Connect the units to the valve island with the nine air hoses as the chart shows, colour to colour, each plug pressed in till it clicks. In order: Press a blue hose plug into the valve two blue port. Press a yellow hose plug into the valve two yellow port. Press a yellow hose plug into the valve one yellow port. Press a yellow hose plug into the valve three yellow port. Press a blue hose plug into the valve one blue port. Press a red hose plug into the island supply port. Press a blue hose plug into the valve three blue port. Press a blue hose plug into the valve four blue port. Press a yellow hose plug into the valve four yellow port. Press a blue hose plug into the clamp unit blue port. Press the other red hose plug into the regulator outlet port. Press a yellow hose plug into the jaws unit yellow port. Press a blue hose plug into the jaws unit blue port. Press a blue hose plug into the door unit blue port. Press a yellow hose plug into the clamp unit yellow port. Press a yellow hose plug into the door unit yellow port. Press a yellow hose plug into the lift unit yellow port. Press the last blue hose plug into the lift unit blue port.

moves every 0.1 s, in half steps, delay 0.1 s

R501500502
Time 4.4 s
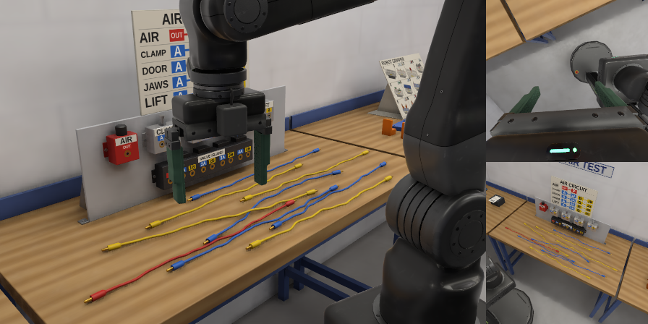C521 R492566390500600500587500549110e577475405

B502497501
B507489505
B514479510
B522469515
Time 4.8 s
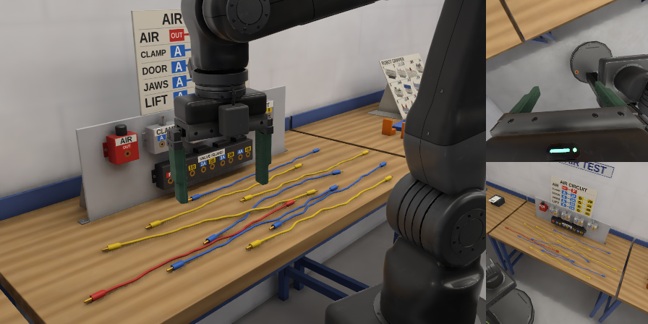C521 R493566391500600500587500549110e578475407

B528460519
B532454522
B535449524
B537447525
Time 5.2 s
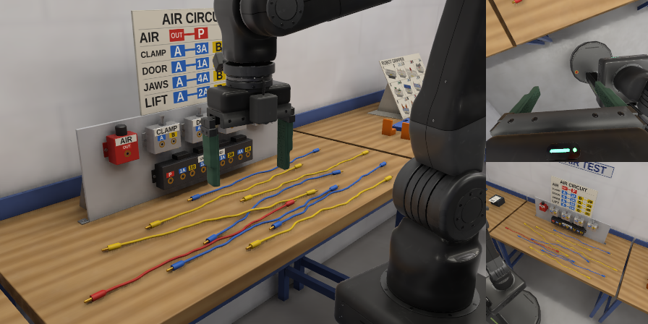C521 R503566406500600500584500554110e586475425

B538447526
B536449525
B533453523
B528460519
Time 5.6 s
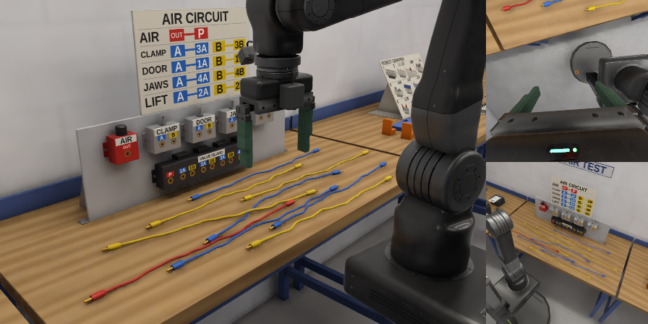C521 R514566425500600500580500560110e595475450

B522468515
B515477511
B508488506
hold
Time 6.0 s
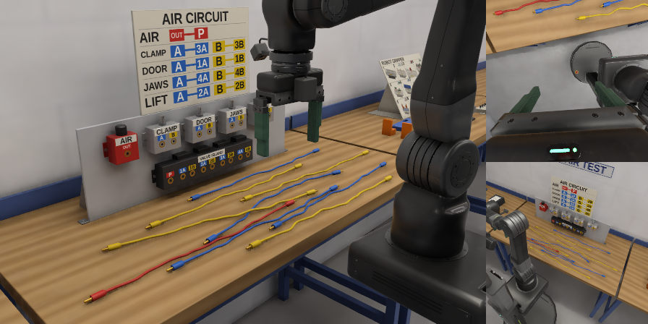C521 R519566437500600500577500564110e600475466

hold
hold
hold
hold
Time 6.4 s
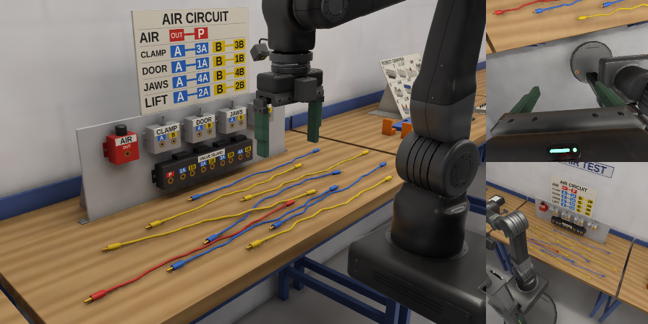C521 R519566436500600500577500564110e600475467

R501502502
R501512502e500512500
R501524502e500526500
R501536502e500538500
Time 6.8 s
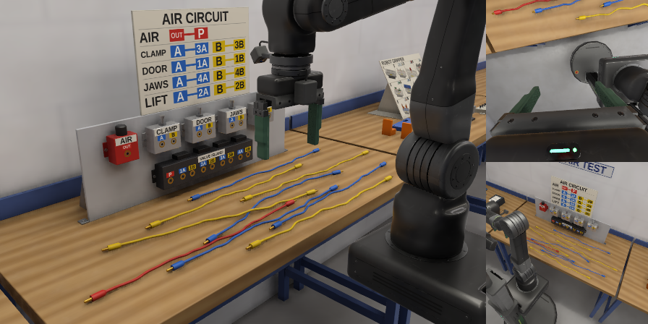C521 R519568436500600500577500564110e600476467

R501546502e497542499
R501554502e496542497
R501548502e497542499
R500540500e500542500
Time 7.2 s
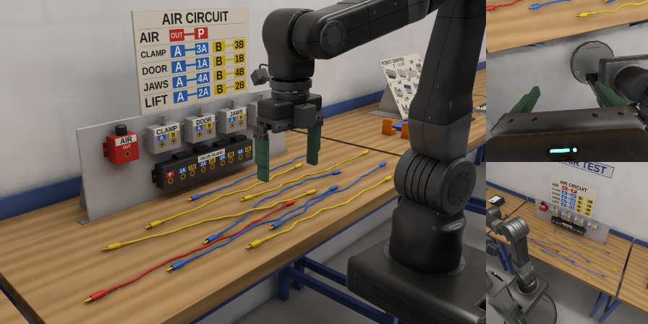C521 R519578436500600500577500564110e599484467

R501538502e500542500
R501542502e500542500
R501542502e500542500
R501542502e500542500
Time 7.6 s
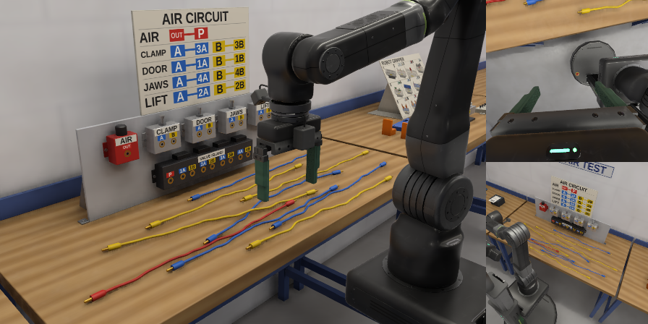C521 R519587436500600500577500564110e599493467

R501540502e500542500
R501540502e500542500
R500538500e500542500
R500540500e500542500
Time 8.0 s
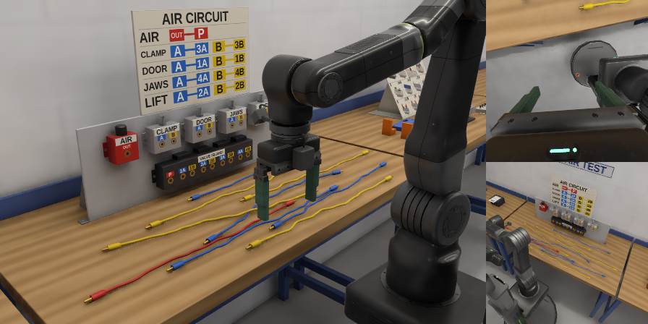C521 R519596436500600500577500564110e599502467

R501542502e500542500
R501538502e503542501
R501526502e504542503
R501514502e504526503
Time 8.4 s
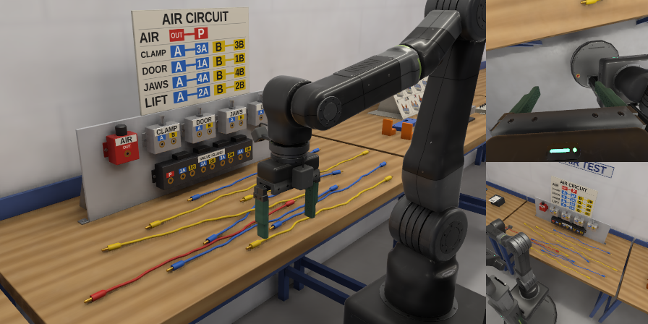C521 R519604436500600500577500564110e599511467

R501504502
hold
hold
hold
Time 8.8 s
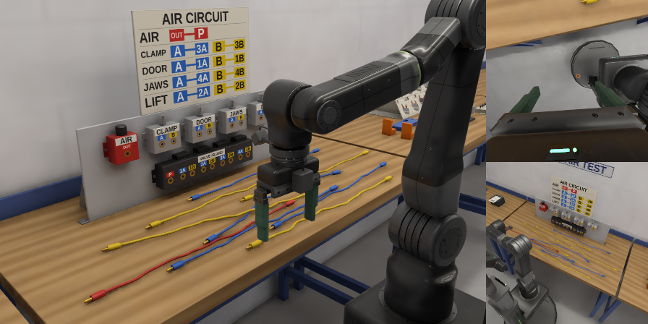C521 R519605436500600500577500564110e600514467

R501498502
R496492506
R493482512499498503460
R485464520498498505460
R480450532500496509460
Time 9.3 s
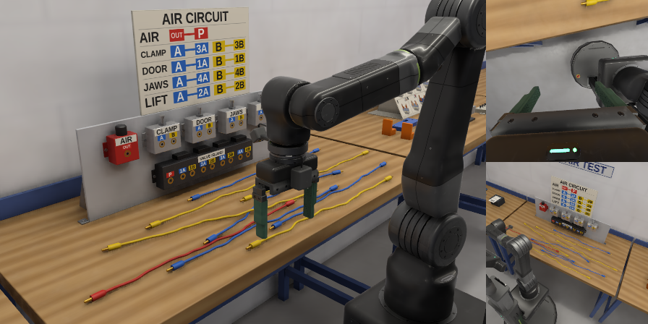C521 R518603437499600500577501564110e600514467

R470442552501494511500
R462444572503492514460
R457458594505490520480
R456476610509488522500
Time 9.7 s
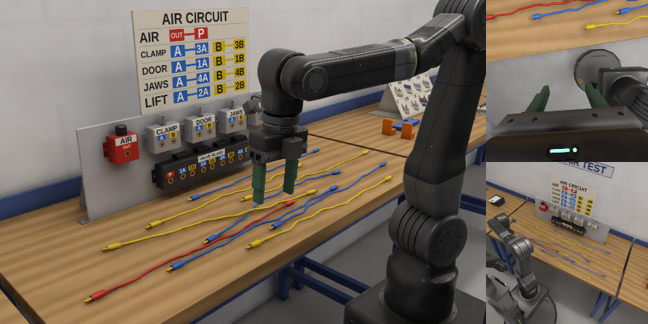C521 R512592448492600500574506567070e605515469

R459490627511486523500
R467496634515486522500
R479496639519488522500
R490492639523488520500
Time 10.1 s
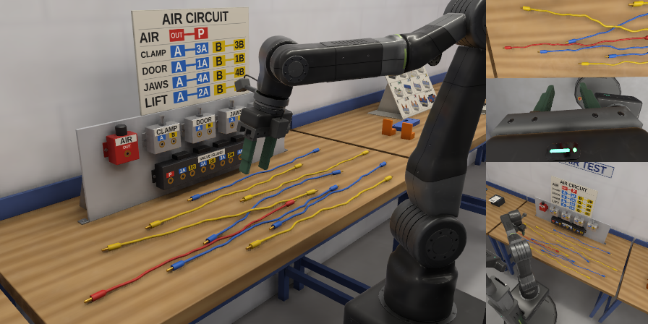C521 R503588477474596506564513576050e609515466

R502486637527490518500
R510480631528490515500
R516478610525492510500
R516478588521494507500
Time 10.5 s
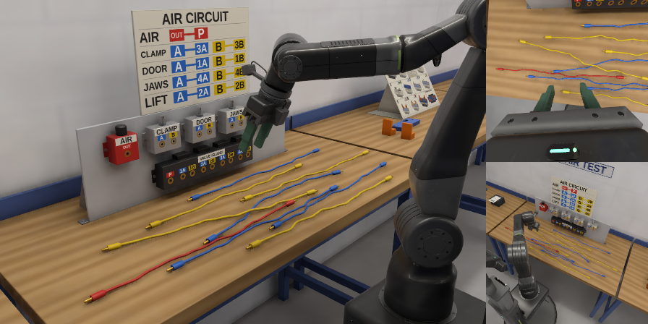C521 R503585502462591518557508582050e611515463

R511482559516498506500
R508488534510500502500
R505496515504500500500
hold
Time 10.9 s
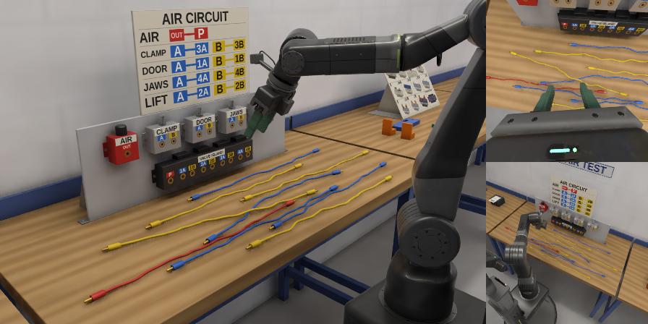C521 R505581515458587526555501584050e612515460

R501500502
hold
hold
R493508508500496500500
R482520518500490500483
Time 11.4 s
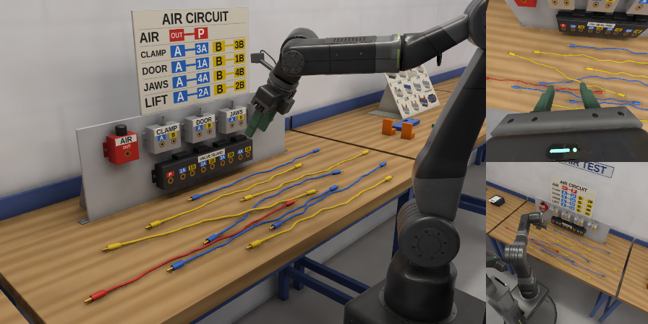C521 R505582517458587527554500584050e611515460

R467538532500482500500
R452556543500472500500
R439572557500466500500
R431580565501462502500
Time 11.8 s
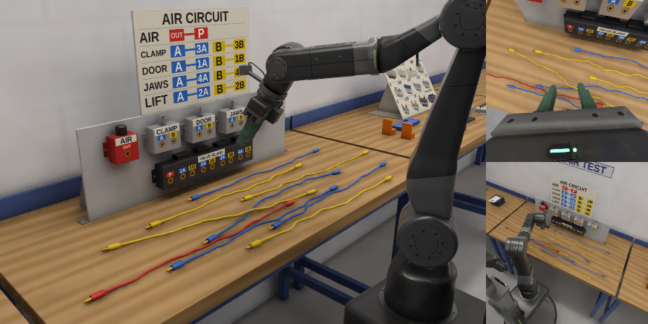C521 R497591524455587520540500592033e601514463

R429584568501460502500
R430584567501458502500
R430584567500458500500
R432582566500458500500
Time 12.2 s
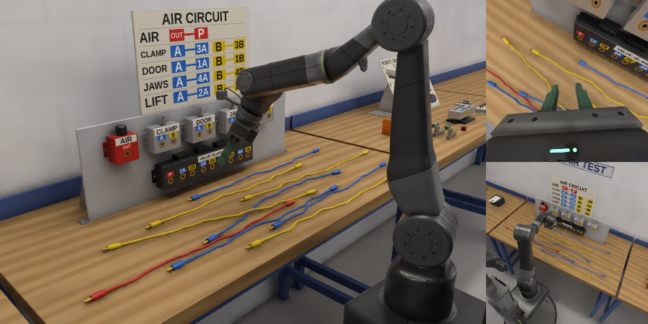C521 R482609538450587505511500599033e576517476

R435580563501460502500
R441574558501464502500
R454562547501472502500
R466548535500478500500
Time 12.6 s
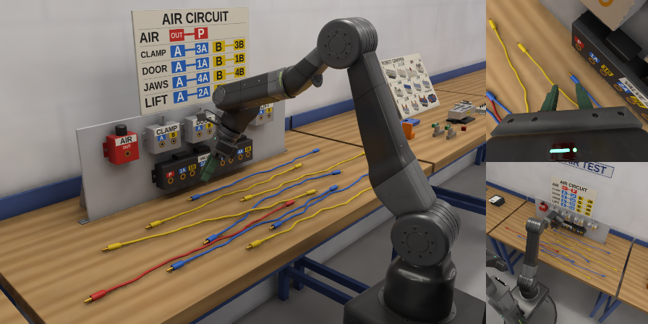C521 R468626551451587491483500599033e554527495

R478528519500486500500
R488516512501492502500
hold
R500500500
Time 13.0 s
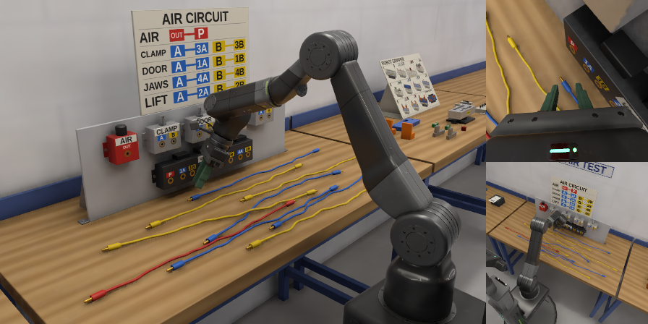C521 R464632556452586486473500596033e547534503

hold
hold
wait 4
R504496498
hold
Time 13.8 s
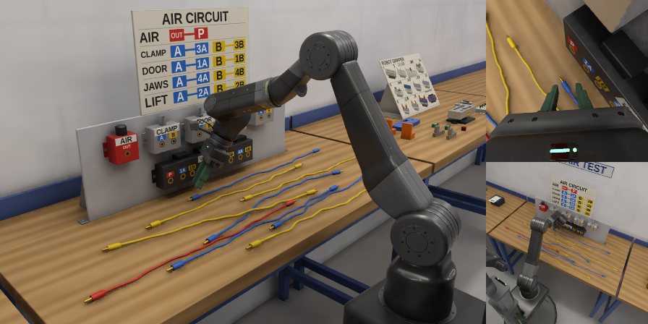C521 R464632555451586487474500596033e547534503

R502498499
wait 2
R501500497
R499504498500498500497
R499512498
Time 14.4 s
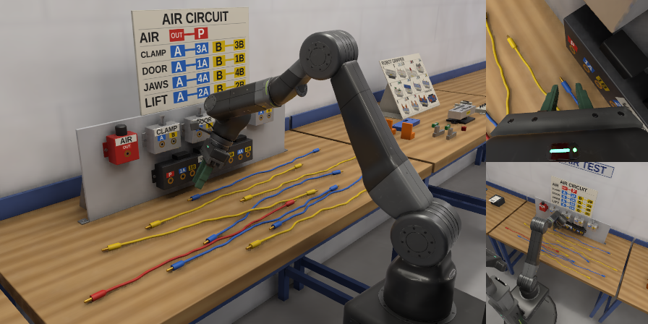C521 R464632555451586487474500596033e546534503

R497520499500498500500
R496524497502496499500
R496526495502496499500
R496524495500496500500
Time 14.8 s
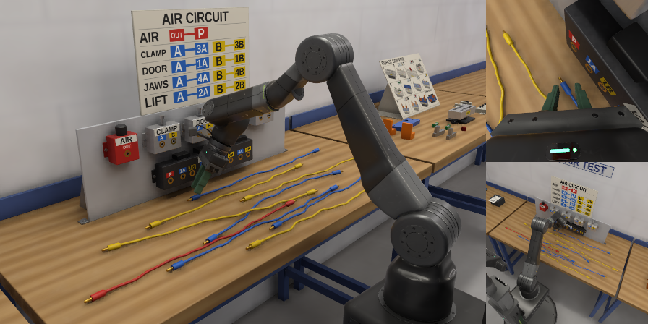C521 R463637555452587486471500596030e544536504

R496522497500496500500
R499514498
R499508498500498500500
hold
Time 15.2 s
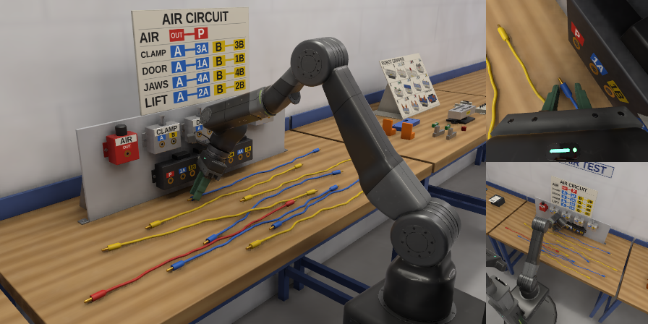C521 R462641554453587485469500595030e542538506

hold
hold
R503498501500500500470
hold
hold
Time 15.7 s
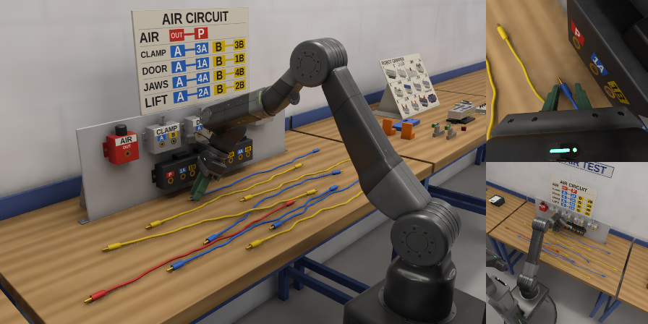C521 R462642555453587484469500595028e542538506

hold
hold
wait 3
R502492499
R504482498500502500500
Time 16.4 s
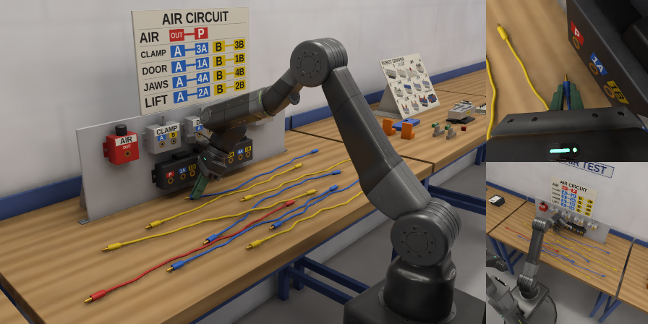C521 R462641555453587484468500595012e542538506

R507464501500510500500
R512450503500520500500
R520446508500532500500
R526450512500542500500
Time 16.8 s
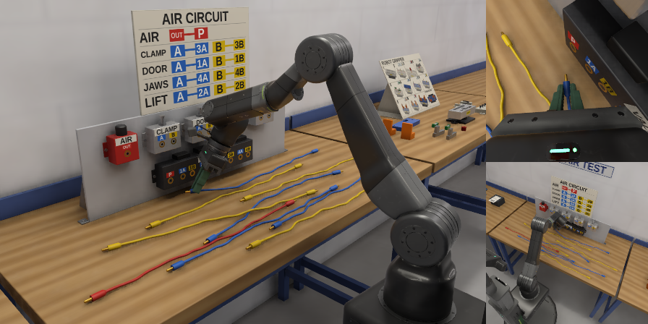C521 R463634555452587489479500598012e547533502

R531462514502550499500
R536474514502554499500
R536484514500556500500
R536488514500556500500
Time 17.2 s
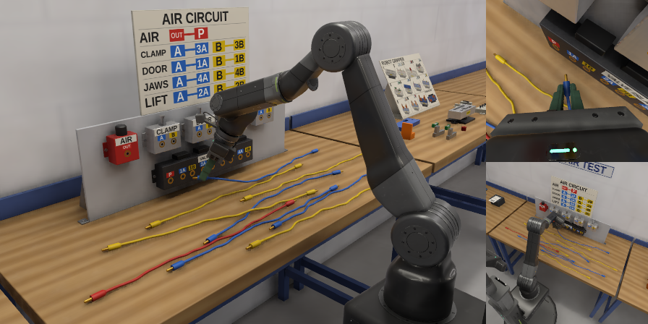C521 R469627558451587505511500599012e553528496

R536490514502556499500
R536490514502554499500
R530494516500550500500
R521500521500544500500
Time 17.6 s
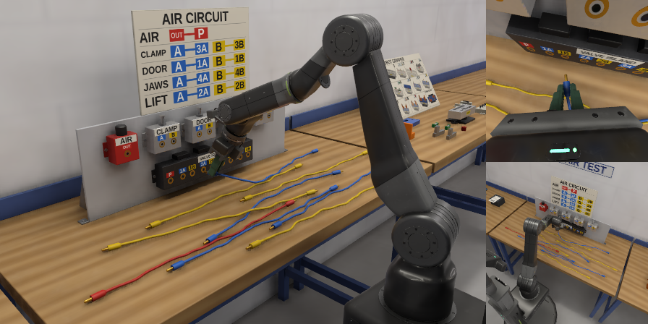C521 R476625561458587525549499587012e557525491

R506508526500534500500
R493514526500522500500
R484514526
R482510522
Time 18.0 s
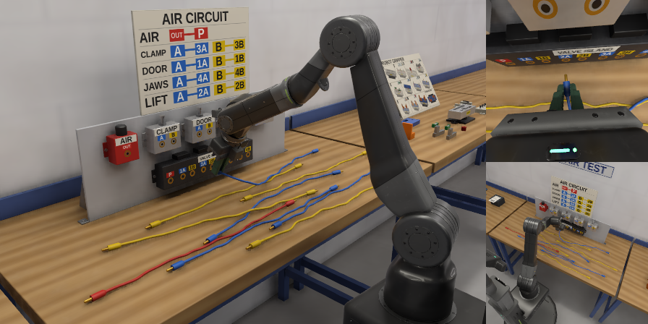C521 R478627567465587534570500572012e554526492

R487504515
R495500507
hold
R500498500
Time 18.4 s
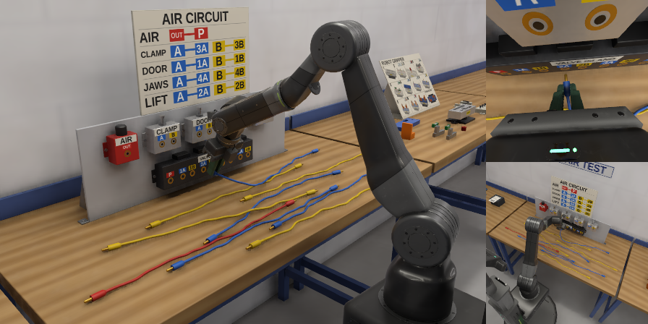C521 R475628570465587535570500571012e551529494

hold
hold
hold
R500498500
R497498504501502502500
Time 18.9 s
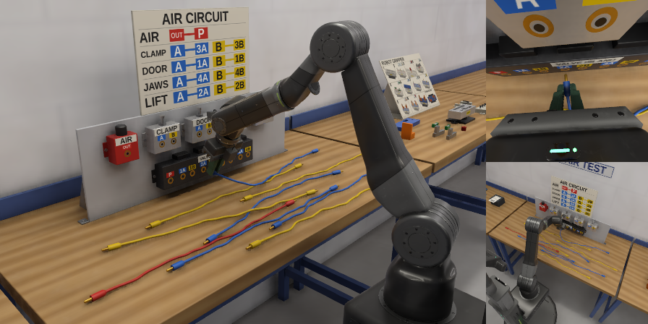C521 R474628570465587535570500571012e550529494

R494498505
R494498505
R494498505
R495498507
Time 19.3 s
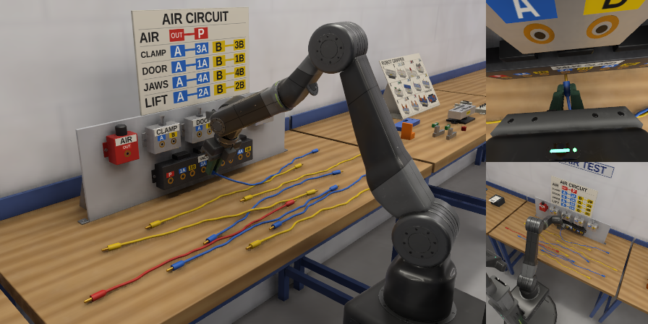C521 R473628571465587535571500571012e550529495

R495498507
R495498507
R495498507
R493498508
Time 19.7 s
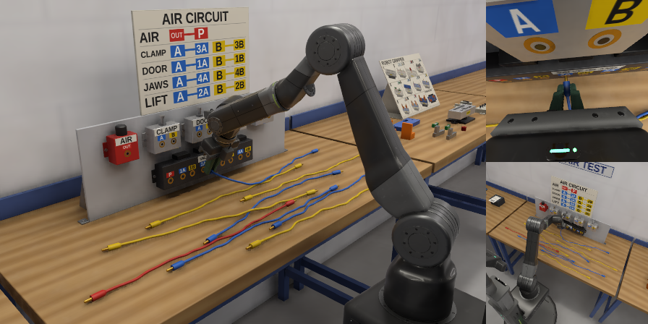C521 R472628573465587535571500571012e548530496

R492498511
R491498509
R490498512
R488498512
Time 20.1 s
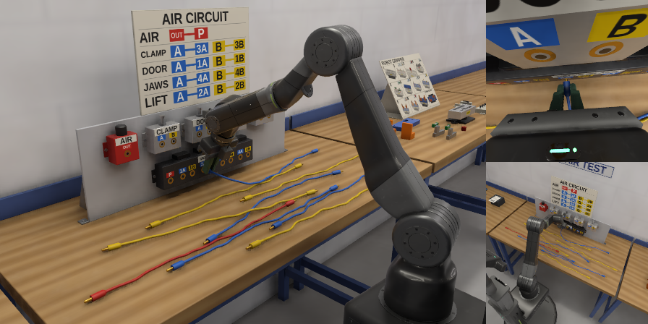C521 R471628574466587534571500571012e547531497

R486498516
R484500517
R486500516
hold
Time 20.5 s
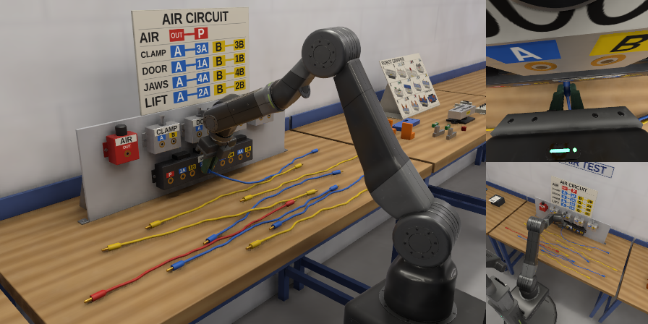C521 R470628575466588534571500571012e546532498

R490498512
R493498508
R496498506
R499498503
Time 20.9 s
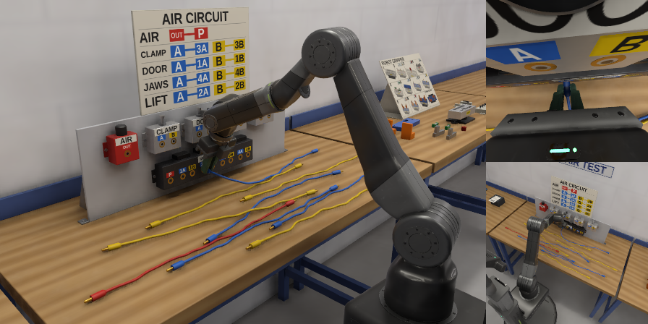C521 R470628575466588534571500571012e546532498

R502498499
R504498498
R505498497
hold
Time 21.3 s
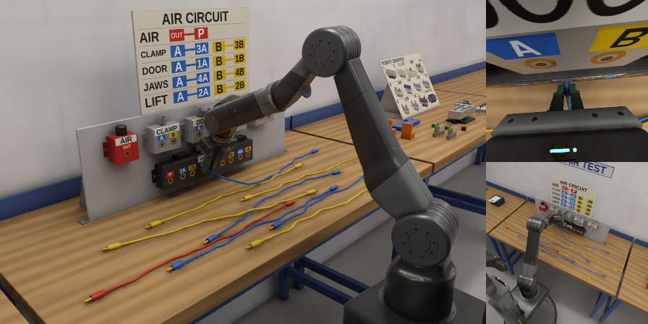C521 R470628575465587535571500571012e547531497

hold
hold
R504498498500500500514
hold
R502498499
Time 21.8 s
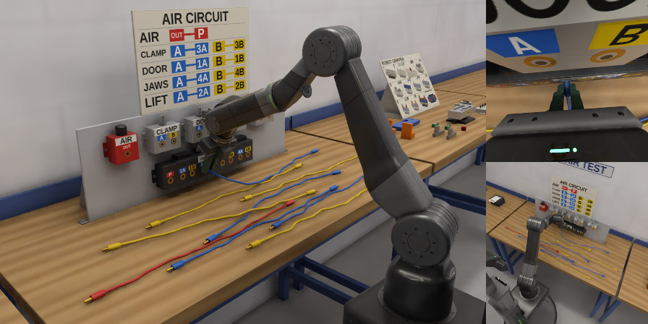C521 R470628575465587535570500571012e547531497

hold
R502496499
R505496497
R506492495
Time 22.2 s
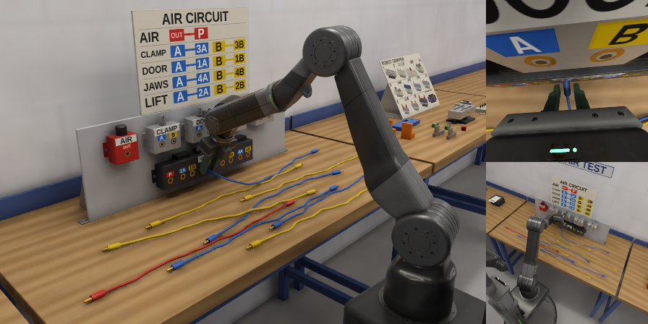C521 R470628574465587535571500571026e547531497

R508486494
R513478489500496500500
R519470484500490500500
R525468479500480500500
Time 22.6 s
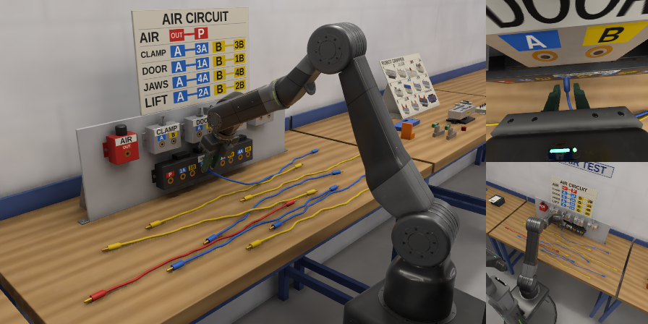C521 R472625573464587534569500572026e549530496

R529474477500470500500
R530484479500460500500
R532494478500452500500
R534502479500448500500
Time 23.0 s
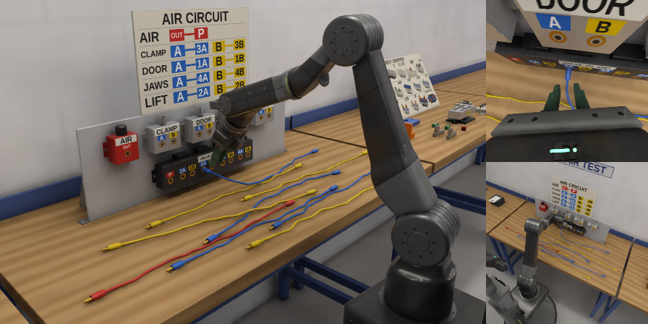C521 R478620568457587525550500587026e557525493

R534502479500448500500
R533502477499448498500
R535504476499446498500
R538506477500446500500
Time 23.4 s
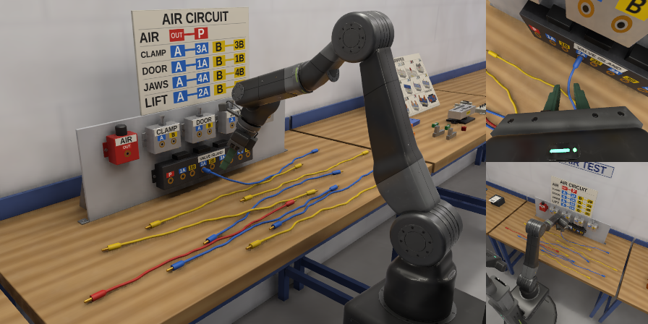C521 R485621564451587507513500599026e562524495

R538508477500448500500
R535512476500448500500
R536518478500446500500
R539524479500446500500
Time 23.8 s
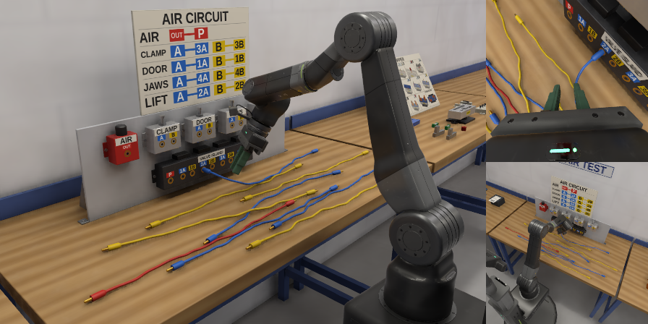C521 R492624559452587488474499597026e564524498

R538528477498448501500
R535528481499454498500
R530526483499462498500
R521518488500474500500
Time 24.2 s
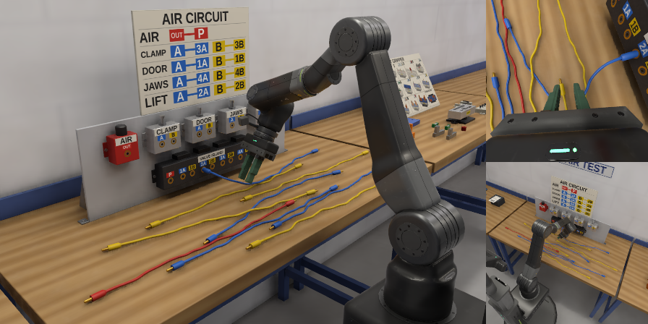C521 R500630555460587471442500581026e563527504

R514510493500484500500
R507504496500492500500
R503500496
hold
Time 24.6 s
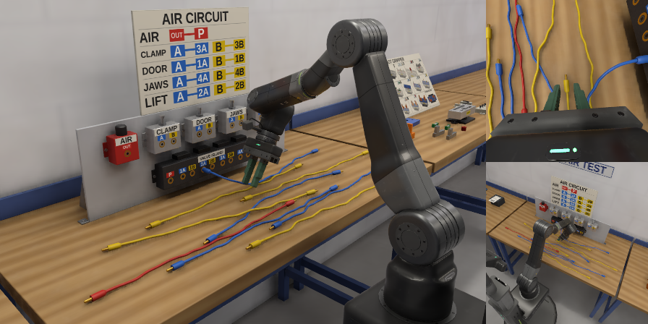C521 R502632554463587467433500575026e562528506

hold
R502500499
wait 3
R501502497
R498508496
R497520495
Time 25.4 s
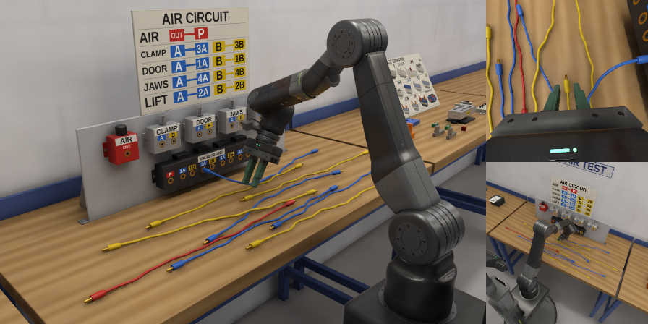C521 R502632554463587467433500575026e562528506

R497528495
R497532495
R497530495
R497522495
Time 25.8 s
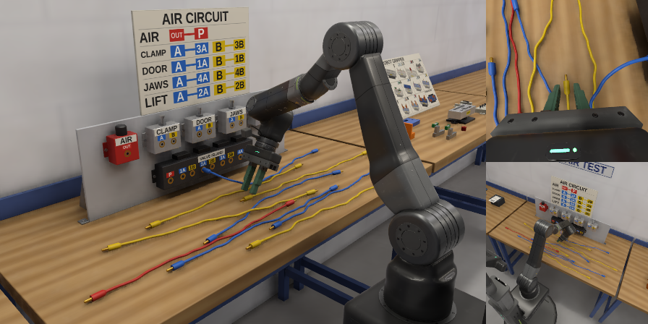C521 R501638553463587467433500575026e560530508

R498512496500500500474
R501506497
hold
hold
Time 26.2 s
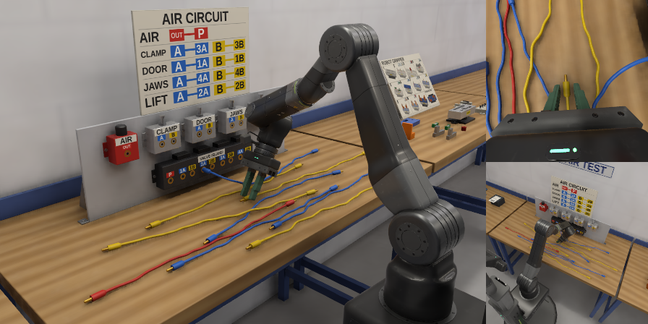C521 R501641552463587467433500575026e558531509

hold
hold
R502496499
R500490500
R500482500500502500500
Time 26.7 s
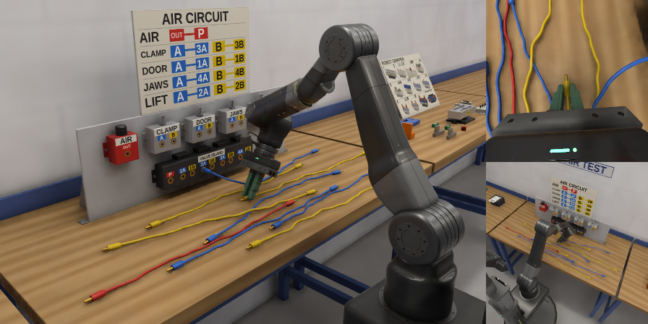C521 R501641552463587467433500575012e558531509

R496468502500510500500
R494456505500520500500
R489450510500532500500
R485450514500542500500
